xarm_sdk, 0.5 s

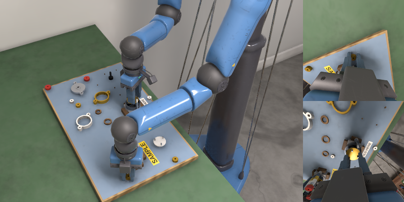R 370 0 101, 0 0 -100, -86 -51 0, 30. L 527 258 39, 0 0 -100, 84 -55 0, 17. Base. Camera 779 864 1004, -35 -63 -70, -87 49 0
right.set_servo_cartesian([370.0, 0.3, 100.9, 179.8, 0.1, -59.3])
right.set_gripper_position(273)
left.set_servo_cartesian([527.0, 258.2, 39.0, -179.9, 0.0, 56.7])
left.set_gripper_position(150)
base.move(0.0, 0.0, 0.0)

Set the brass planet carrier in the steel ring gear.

right.set_servo_cartesian([370.1, -0.2, 86.3, 179.8, 0.1, -59.2])
right.set_gripper_position(2)
left.set_servo_cartesian([526.9, 258.1, 39.2, -180.0, -0.1, 56.7])
left.set_gripper_position(0)
base.move(0.0, 0.1, 0.0)
